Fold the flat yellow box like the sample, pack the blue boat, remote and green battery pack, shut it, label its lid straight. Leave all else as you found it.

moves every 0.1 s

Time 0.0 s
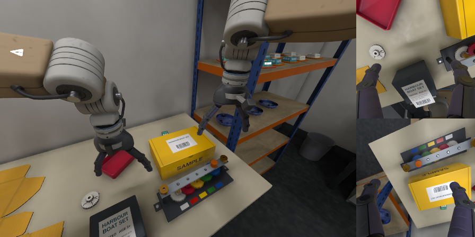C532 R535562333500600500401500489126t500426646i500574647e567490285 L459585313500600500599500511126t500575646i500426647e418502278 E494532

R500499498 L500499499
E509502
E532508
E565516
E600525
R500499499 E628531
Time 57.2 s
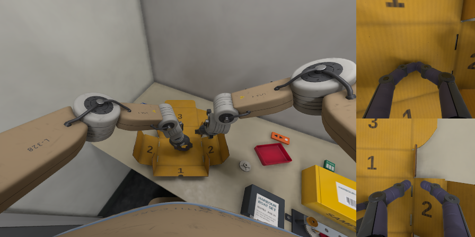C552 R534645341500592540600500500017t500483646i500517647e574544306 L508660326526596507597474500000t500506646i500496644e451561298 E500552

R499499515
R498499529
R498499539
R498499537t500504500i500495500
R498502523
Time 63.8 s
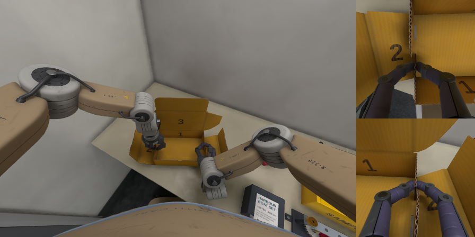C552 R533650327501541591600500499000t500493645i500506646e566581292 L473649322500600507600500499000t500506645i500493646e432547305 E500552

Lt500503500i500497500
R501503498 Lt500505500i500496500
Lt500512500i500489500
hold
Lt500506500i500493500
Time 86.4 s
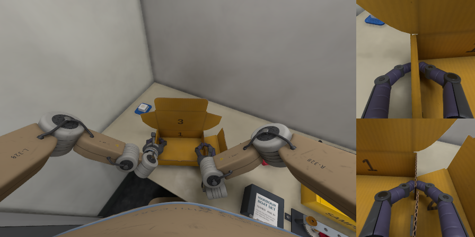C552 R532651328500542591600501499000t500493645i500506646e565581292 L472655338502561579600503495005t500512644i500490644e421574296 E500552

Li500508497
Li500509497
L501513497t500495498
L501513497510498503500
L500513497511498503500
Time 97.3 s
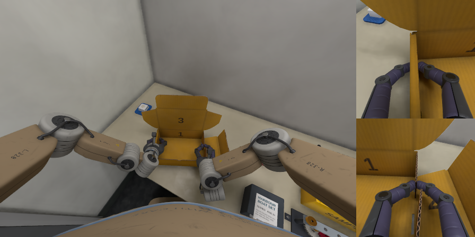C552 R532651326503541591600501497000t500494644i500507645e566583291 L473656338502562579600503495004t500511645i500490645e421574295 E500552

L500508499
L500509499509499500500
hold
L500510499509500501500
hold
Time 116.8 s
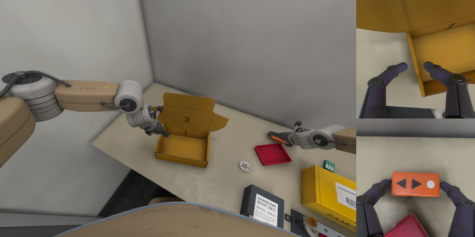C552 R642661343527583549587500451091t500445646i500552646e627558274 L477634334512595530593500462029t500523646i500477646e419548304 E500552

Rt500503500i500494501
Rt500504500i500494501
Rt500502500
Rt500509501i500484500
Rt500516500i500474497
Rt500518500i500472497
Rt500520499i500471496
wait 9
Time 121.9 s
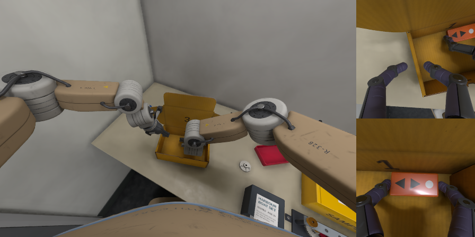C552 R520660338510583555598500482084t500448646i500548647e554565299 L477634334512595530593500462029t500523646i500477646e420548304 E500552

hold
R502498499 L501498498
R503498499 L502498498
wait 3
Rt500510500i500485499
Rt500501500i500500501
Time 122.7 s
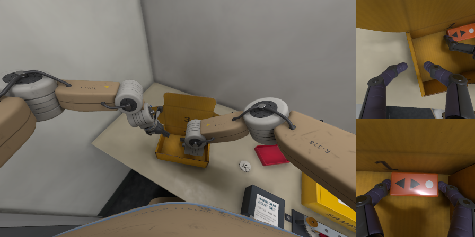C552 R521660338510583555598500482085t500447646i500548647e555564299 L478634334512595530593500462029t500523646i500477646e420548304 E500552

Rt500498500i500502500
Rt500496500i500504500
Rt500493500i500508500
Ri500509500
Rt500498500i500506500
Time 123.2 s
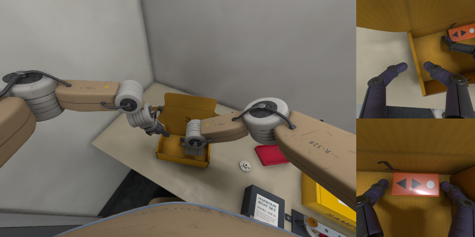C552 R521660338510583555598500482101t500440646i500557647e555564299 L478634334512595530593500462029t500523646i500477646e420548304 E500552

Rt500501500i500503499
Rt500502500i500501499
Ri500499500
R500486497
R499464493
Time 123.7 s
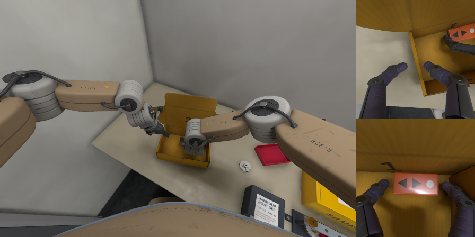C552 R521657337510583555598500482099t500442646i500558647e555563299 L478634334512595530593500462029t500523646i500477646e420548304 E500552

R500447490t500511500i500488500
R503441488e505463512
R516451488500502500500t500509500i500489500e506457511
R536470488499504500500t500505500i500495500e516460509
R554486488498505500500t500501500i500499500e530469506
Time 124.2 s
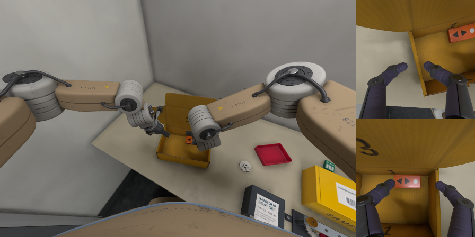C552 R530635332510583554598501480074t500454646i500545647e561545305 L478634334512595530593500462029t500523646i500477646e421548304 E500552

R560495488497506500500t500498500i500492499e541481504
R561497488498506500500t500499500i500499500e547489501
R560497488498505500500i500498500e554492498
R560497488498505500500t500504500i500502500
R558497488498505501500
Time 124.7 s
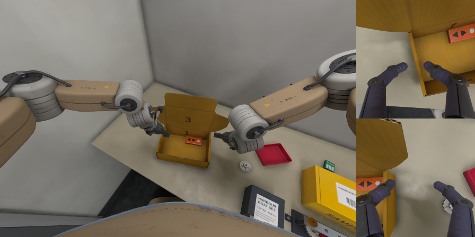C552 R560634326514585550596501471071t500455646i500542647e585539305 L478634334512595530593500462029t500523646i500477646e420548304 E500552

R559498488498505501500
R558497489498505500500e570503469
R557497489498505500500e570508458
R559497488498505501500e571508445
R559497488498505501500e563505440
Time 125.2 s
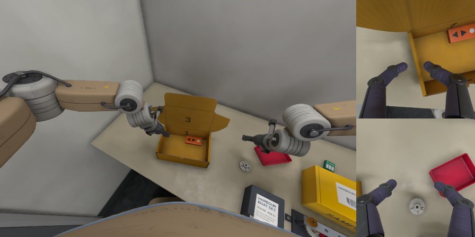C552 R590633321517587546593502463070t500456646i500543646e619540287 L477634334512595530593500462029t500523646i500477646e420548304 E500552

R560496488499505500500e552501438
R558497489499504500500e539498440
R557497489499504500500
R556496489498504501500
R558496488498505501500
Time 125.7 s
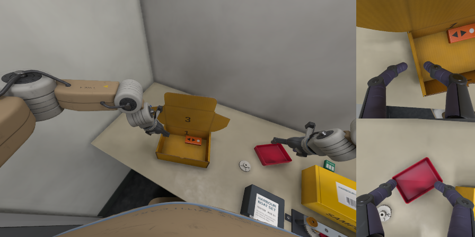C552 R620632316519589542590502456070t500456646i500543646e639539256 L477634334512595530593500462029t500523646i500477646e419548304 E500552

R557497488499505501500
R557497489499505500500
R559496488498504500500
R557496489498504500500
R557496488498505500500
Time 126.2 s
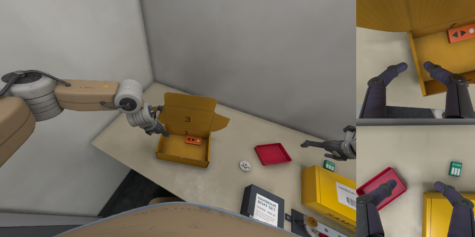C552 R650631311521590537586501449070t500456646i500543646e643540238 L477634334512595530593500462029t500523646i500477646e419548304 E500552

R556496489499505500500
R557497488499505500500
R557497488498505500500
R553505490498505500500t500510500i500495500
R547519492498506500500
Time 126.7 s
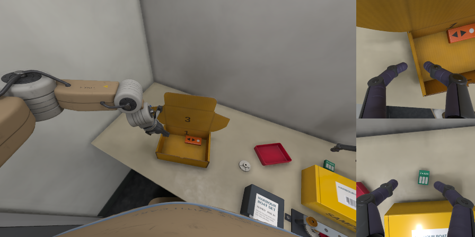C552 R679633306522592533581501441063t500461646i500541646e642540238 L477634334512595530593500462029t500523646i500477646e419548304 E500552

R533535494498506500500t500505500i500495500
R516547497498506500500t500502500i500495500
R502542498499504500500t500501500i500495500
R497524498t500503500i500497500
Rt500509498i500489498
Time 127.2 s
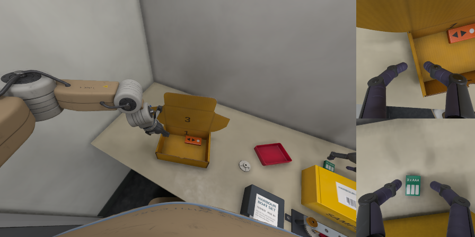C552 R685650305524593529577500436051t500467646i500535646e639547253 L477634334512595530593500462029t500523646i500477646e419548304 E500552

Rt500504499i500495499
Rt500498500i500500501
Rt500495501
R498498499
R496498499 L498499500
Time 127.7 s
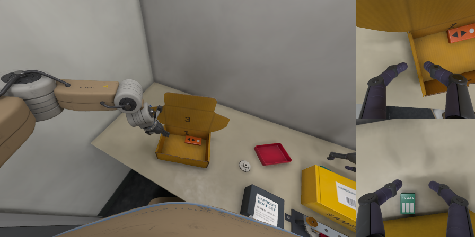C552 R685650305524593529577500436049t500467646i500533647e639547253 L477634334512595530593500462029t500523646i500477646e419548304 E500552

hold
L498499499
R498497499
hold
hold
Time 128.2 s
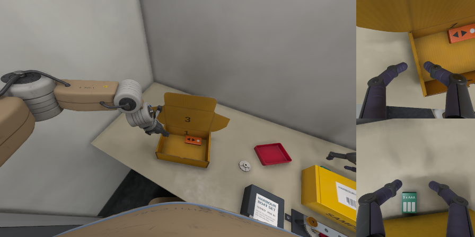C552 R684650305524593529577500436050t500466646i500533647e639547253 L477634334512595530593500463029t500523646i500477646e419548304 E500552

R496498497498500501500
R491498494495500504500
R487497492493499506500
R485497491493499506500
R485498491493499506500
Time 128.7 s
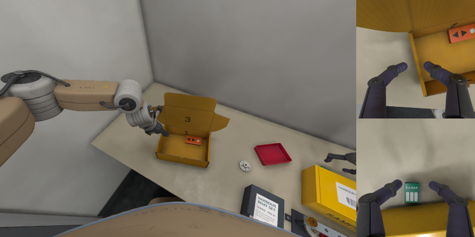C552 R679650302516597520577500437050t500466646i500533647e639546254 L477634334512595530593500463029t500523646i500477646e419548304 E500552

R486498491492499506500
R486498491492499506500
R486497491492499506500
R489498493494499505500
R494498496
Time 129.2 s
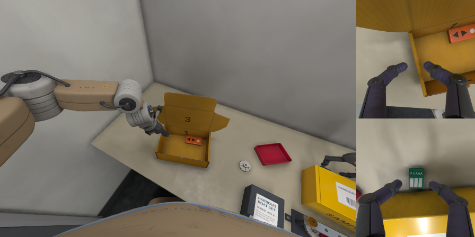C552 R674650298507599509579500438050t500466646i500533647e638546258 L477634334512595530593500462029t500523646i500477646e419548304 E500552

R497498498
hold
hold
R499506499
R499519499500501500500
R499525498
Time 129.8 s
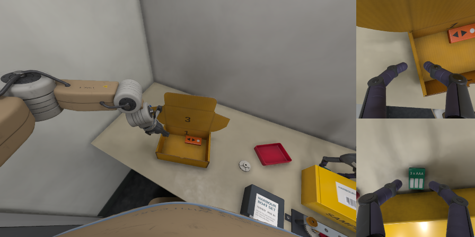C552 R674654298506599508578500438050t500466646i500533647e636549261 L477634334512595530593500462029t500523646i500477646e419548304 E500552

R499520499
R499511499
hold
Ri500501500
Rt500501500i500499500
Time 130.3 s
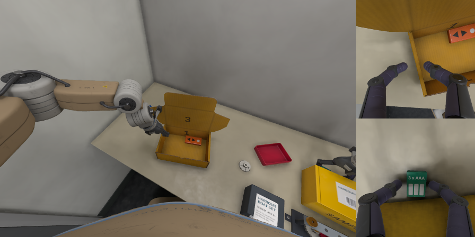C552 R674660298507599508578500438049t500466646i500533647e634554263 L477634334512595530593500463029t500523646i500477646e419548304 E500552

Rt500505500i500495500
hold
Rt500505500i500495500
Rt500505500i500495500
Rt500505500i500495500
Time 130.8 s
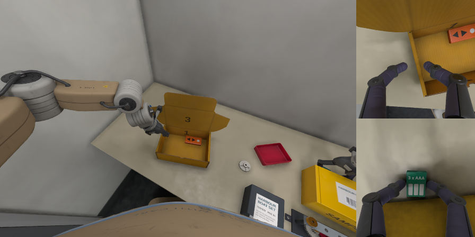C552 R674660298507599508578500438037t500474646i500528647e634554263 L477634334512595530593500462029t500523646i500477646e419548304 E500552

Rt500505500i500495500
Rt500505500i500495500
Rt500501499i500498499
Rt500507498i500488497
Rt500513495i500479493
Rt500517494i500475491
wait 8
R498497498
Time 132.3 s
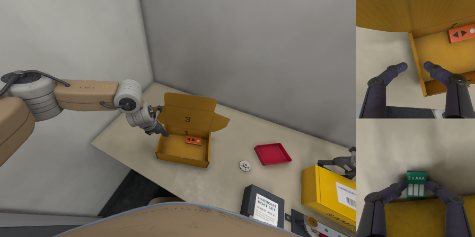C552 R674660298507599508578500438030t500477646i500524646e634554263 L477634334512595530593500462029t500523646i500477646e419548304 E500552

hold
R499497498
hold
R499498498
hold
R498483500
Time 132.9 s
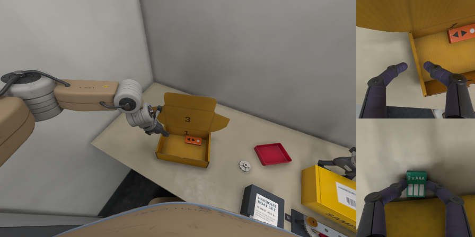C552 R674660298506599508578500438030t500477646i500524646e634554263 L477634334512595530593500462029t500523646i500477646e419548304 E500552

R497460503
R496443505
R495439504
R484448505500499500500
R466464506499497501500
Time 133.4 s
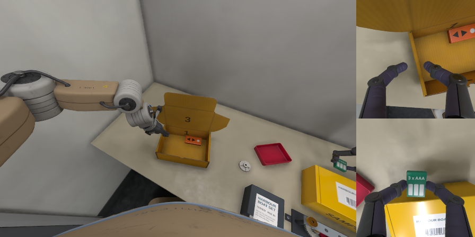C552 R671637300507599509578500438030t500477646i500524646e640540254 L477634334512595530593500463029t500523646i500477646e419548304 E500552

R451479507499495501500
R444491507499495500500
R440496507500495500500
R439498506500495501500e499497509
R439498506500495501500e497496515
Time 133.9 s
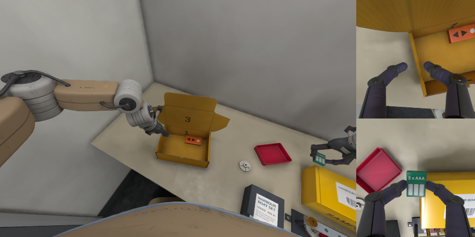C552 R644632304506599509583499445030t500477646i500524646e641538250 L477634334512595530593500463029t500523646i500477646e419548304 E500552

R439498507500494501500e495496522
R440498506500494501500e493497527
R440498507500495501500e490497531
R440498506500495501500e486497536
R441498506500495501500e482498539
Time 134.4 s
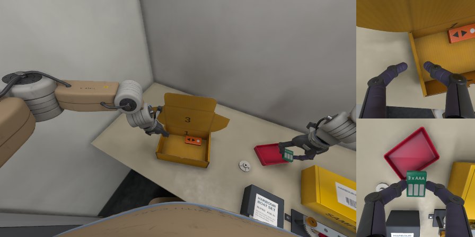C552 R613632308505599509588500453030t500477646i500524646e636536263 L477634334512595530593500463029t500523646i500477646e419549304 E500552

R441498506500495501500e477497542
R441498506500494501500
R440497507500494500500
R440498507500495500500
R441498506500495501500
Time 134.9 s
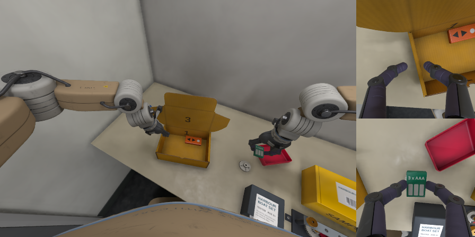C552 R584632311505599510592499462030t500477646i500524646e622535285 L477634334512595530593500462029t500523646i500477646e419548304 E500552

R440498506500495501500
R440498506500494500500
R439498507500495500500e447500532
R441498506500495501500e447500525
R441497506500495501500
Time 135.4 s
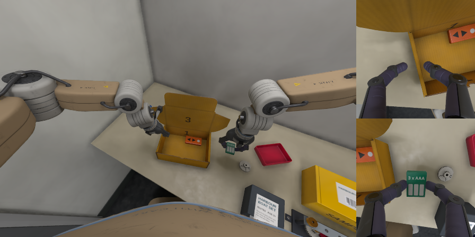C552 R554632315503599510595500470030t500477646i500524646e597536301 L477634334512595530593500463029t500523646i500477646e420548303 E500552

R440498506500494501500
R442498506500494500500
R443501506501494500500
R444507506501495500500
R457522504501496501500
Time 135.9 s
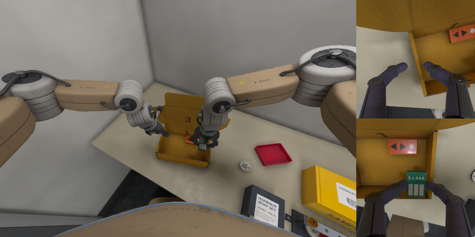C552 R524633318503599510598499480030t500477646i500524646e568539306 L477634334512595530593500462029t500523646i500477646e420548304 E500552

R478540502
R495551500
R502551500
R503540499
R502527499
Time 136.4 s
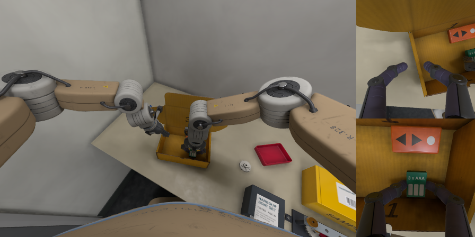C552 R518656319502599510598500482030t500477646i500524646e559554303 L477634334512595530593500462029t500523646i500477646e420548303 E500552

R501513499
R502505499
hold
hold
hold
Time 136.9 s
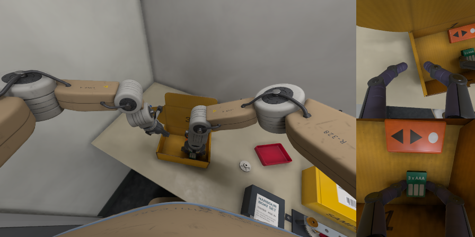C552 R518660319502599510598500482030t500477646i500524646e559557302 L477634334512595530593500462029t500523646i500477646e420548304 E500552

R500498499
hold
L501498498
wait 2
Ri500477492 L497498498t500502500i500498500
Rt500507498i500489497 L482494492502494499500t500514500i500486500
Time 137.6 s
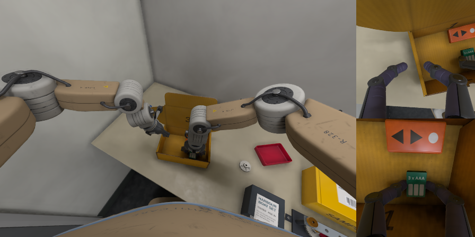C552 R518659319501599510598500482030t500477646i500524646e559557302 L477634333512595530593500462030t500523646i500477646e420548303 E500552

Rt500499500i500500501 L464489486503488499500t500519500i500482500
Rt500498500i500502500 L454487483504485499500t500515500
R500495499t500496500i500504500 L452487482504485499500e465491490
R501482499t500494500i500505499 L453487482504485499500e466485490
R501468499t500494500i500505500 L457487483504486499500e473477491
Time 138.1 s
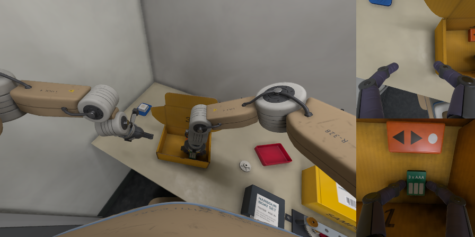C552 R519657319502599511598500481039t500472646i500528647e560555303 L456628326506592539599499485066t500542646i500459646e402544299 E500552

R501460499i500502500 L473492489503490499500e484482495
R501459499t500499500 L490496495501496500500
R501459499
R502461499
R501474499
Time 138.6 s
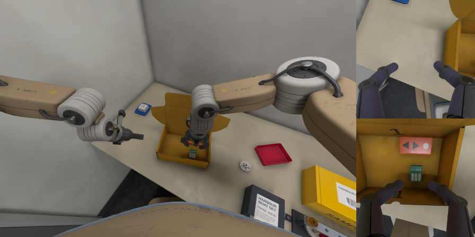C552 R519637319501599511598501482045t500469646i500531647e564542306 L448626323504591542600499494066t500542646i500459646e398539298 E500552

hold
hold
hold
R501499498
hold
B501499495
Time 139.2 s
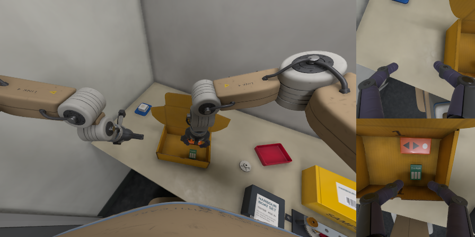C552 R518634319502599510598500482045t500469646i500530647e564540306 L448626323504591542600499494066t500542646i500459646e398539298 E500552

B503496481
B505492463
B506489448
B507487440
B508487441
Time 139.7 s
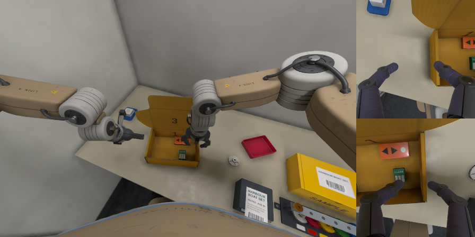C552 R519635319502599510598500481045t500469646i500530647e565540306 L449626324504591542600499494066t500542646i500459646e399539298 E500552

B506490454
B504493470
R499498498
hold
hold
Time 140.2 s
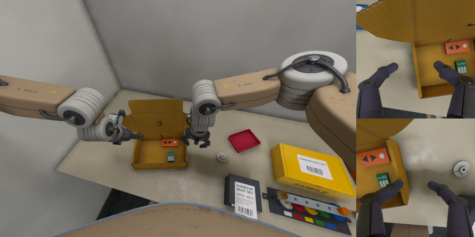C552 R518634319501599511598501482045t500469646i500530647e564540306 L448626323504591542600499494066t500542646i500459646e398539298 E500552

hold
hold
hold
hold
hold
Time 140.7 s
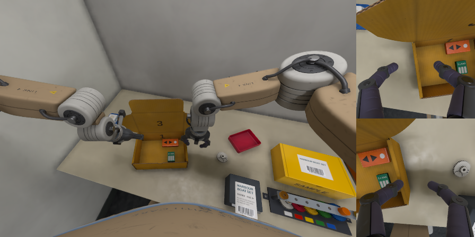C552 R519634319502599510598500482045t500469646i500530647e564540306 L448626323504591542600499494066t500542646i500459646e398539298 E500552

L481500505502501500500
L461502512503501500500
L449503515504501500500
L447503515505502499500
L449503515505502499500
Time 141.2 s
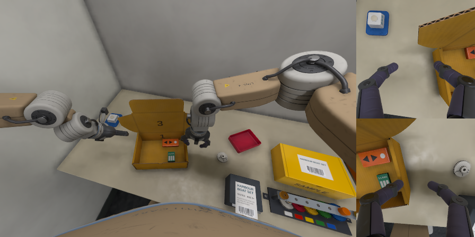C552 R519634319502599511598500482045t500469646i500530647e564540306 L428628330505588546600499492066t500542646i500459646e380542284 E500552

L451502516505502500500
L452503517505502500500
L453505519505502500500
L458509526505502500500
L467513534506503500500e501505501
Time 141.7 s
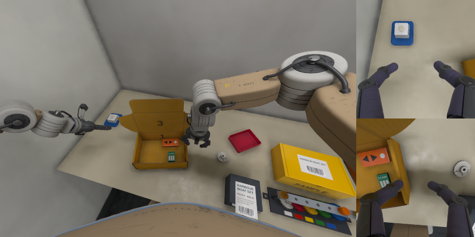C552 R519634320502599511598500482045t500469646i500530647e565540306 L404632342507584553599499489066t500542646i500459646e367544268 E500552

L480517540505502500500
L490519545505502500500
L497521547505502500500
L498522547505502500500
L498522546505502500500
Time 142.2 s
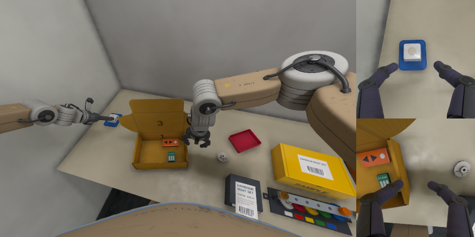C552 R519634319502599511598500482045t500469646i500530647e565540306 L398643365509580559599500485066t500542646i500459646e376551279 E500552

L499521544505502500500e543525533
L501512528
L504502511
hold
hold
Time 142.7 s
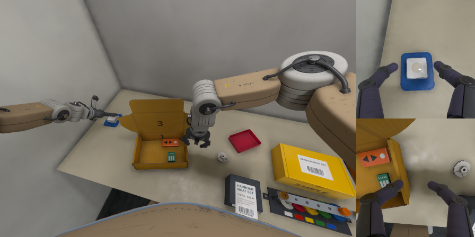C552 R519634319502599511598500482045t500469646i500530647e564540306 L397648375510578562599500483066t500542646i500459646e387557287 E500552

hold
hold
R502499500
R504500500 L503498499
hold
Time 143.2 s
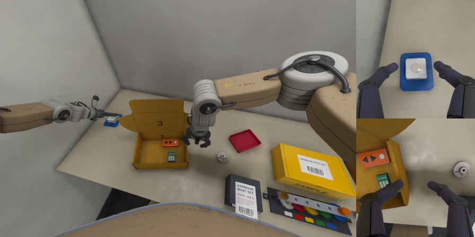C552 R519635320502599510598500482045t500469646i500530647e565540306 L398648375510578562599500483066t500542646i500459646e387557287 E500552

hold
hold
L501514497
L500528496
L501530496
